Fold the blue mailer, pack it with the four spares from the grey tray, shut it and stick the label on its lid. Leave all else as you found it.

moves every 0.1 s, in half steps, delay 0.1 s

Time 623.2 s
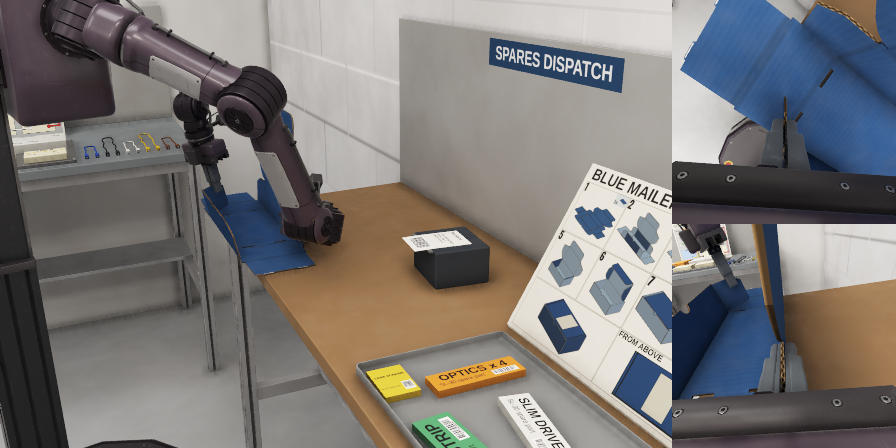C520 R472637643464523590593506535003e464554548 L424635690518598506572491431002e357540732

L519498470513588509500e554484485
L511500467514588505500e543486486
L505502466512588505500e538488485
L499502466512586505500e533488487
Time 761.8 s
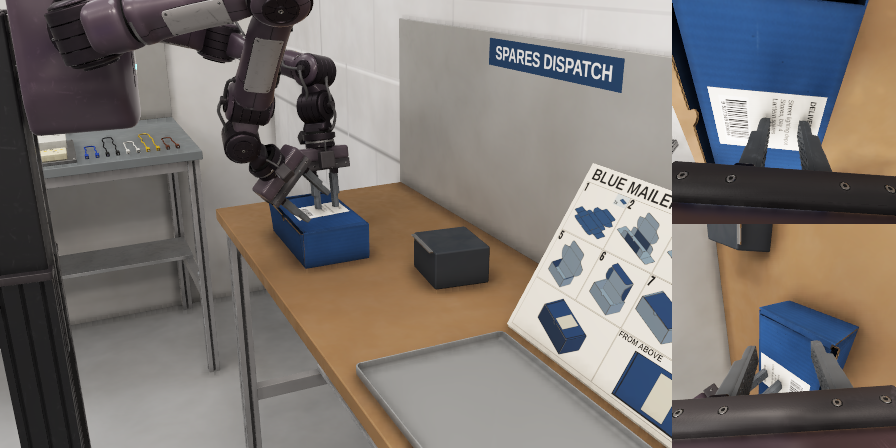C520 R489616600557574537440568458056e478508526 L491629635507598480594500534029e430543693

R561454427486478521510e442506368 L450494481
R548464442488482517500e456516413 L463516488
R538474457491488511500e472520451 L482528496
R522488478493494507500e490514481 L496522502
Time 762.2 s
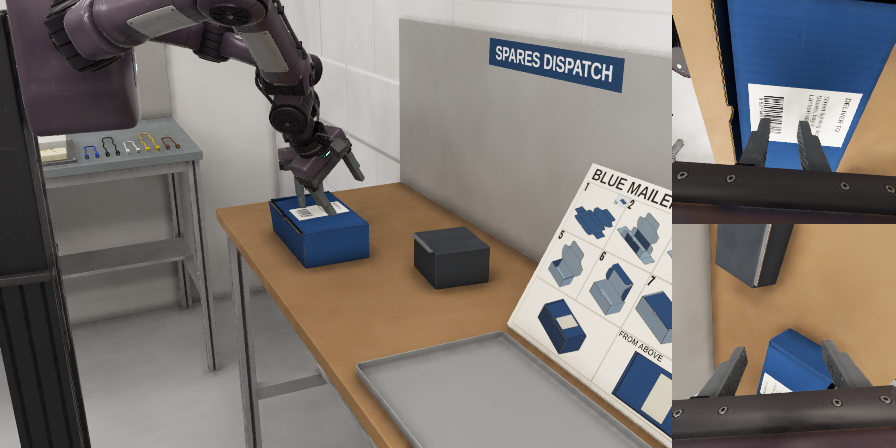C520 R503607585539584537439554442080e466507496 L483628632507598480594500534029e426544696

hold
hold
L498502504
L495478510
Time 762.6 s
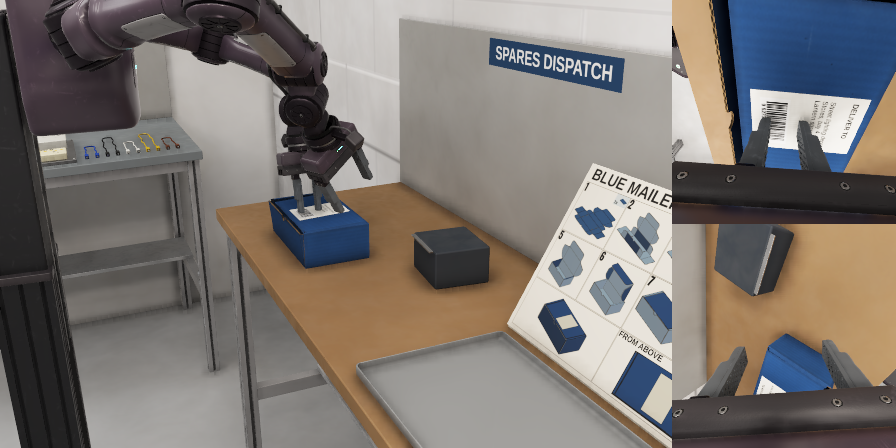C520 R506605582535586536439550439080e465508493 L482630632507598480594500534028e426545696

L492450519500500500511
L484432537e481464530
L475428556500500500528e472442542
L469432571e459440546
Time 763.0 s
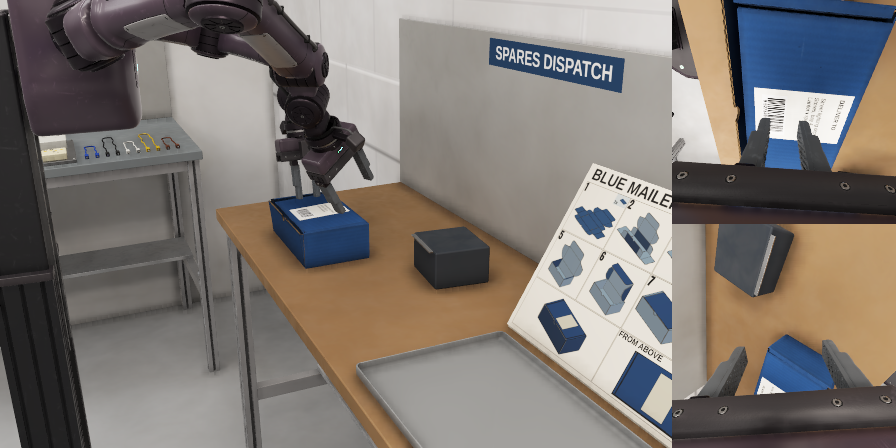C520 R506605582535586536439550439080e465508493 L481621636507598480594500534029e423540700

L468438579500500500540e450440545
L468444579500500500527e450438540
Re504500504 L473448574500500502521e451442532
L476458558e462462523
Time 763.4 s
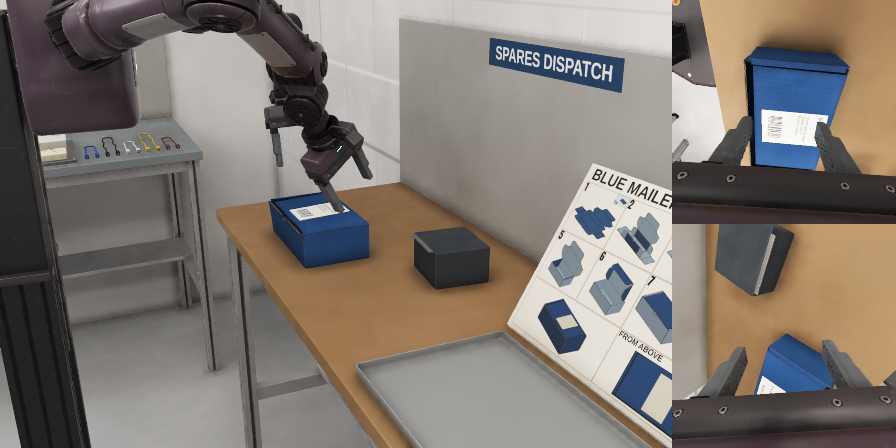C520 R506605582535586536439550439080e465508493 L475607653508598480594500534072e412526711

L482468542e470476515
L490482523e487484505
hold
hold
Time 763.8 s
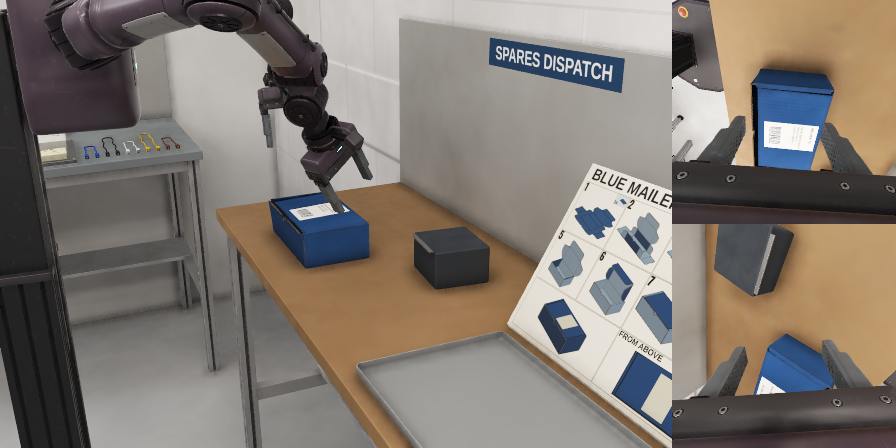C520 R506605582535586536439550439080e465508493 L471600663507598480594500534081e404520715

L498500498
hold
hold
hold
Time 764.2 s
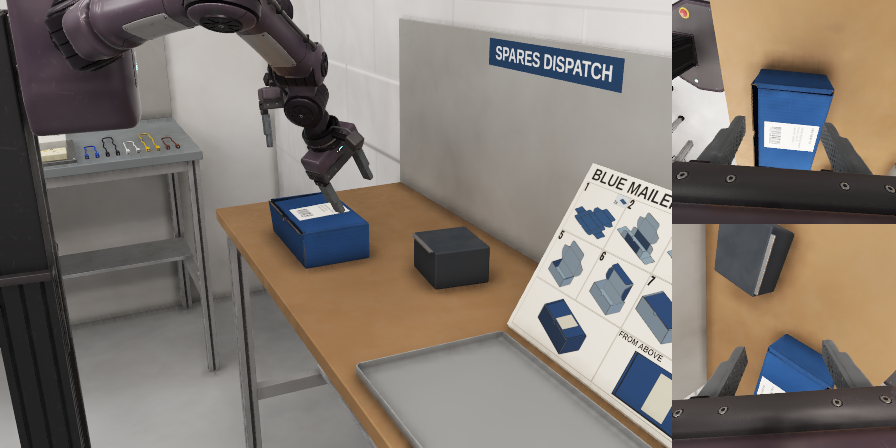C520 R506605582535586536439550439080e465508493 L471600663507598480594501534081e404520715

hold
hold
hold
hold
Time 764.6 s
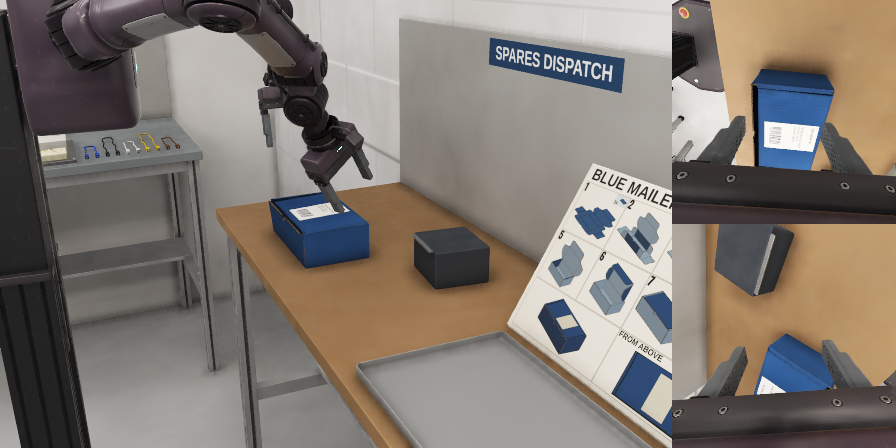C520 R506605582535586536439550439080e465508493 L471600663507598480594501534081e404520715

hold
hold
hold
hold
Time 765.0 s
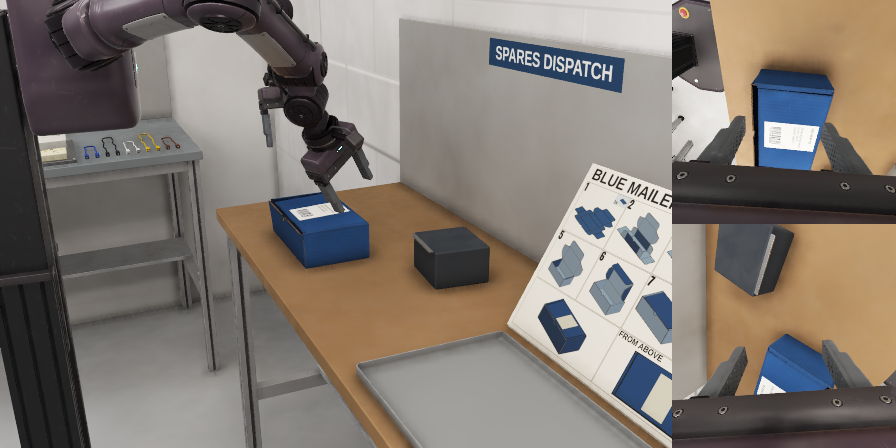C520 R506605582535586536439550439080e465508493 L471600663507598480594501534081e404520715

done
